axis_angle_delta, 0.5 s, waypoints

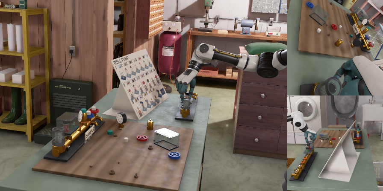R 467 -514 990, 0 -1 -100, 78 62 -1, 20, tips 15 23 124, 15 72 125, 6 43 69, -9 40 61, -21 39 55. Base. Camera 852 1140 1482, -10 -95 -28, -99 10 4

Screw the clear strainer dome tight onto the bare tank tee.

rotation: 0.00 0.00 -1.00 46.4; gripper: 0.5; thumb: 0.5 3.7 -1.5; index: 0.7 -4.1 -1.8; middle: 0.0 0.0 -0.4; ring: -0.1 0.0 -0.3; little: 0.0 0.1 -0.2
base: 0.1 0.0 0.0
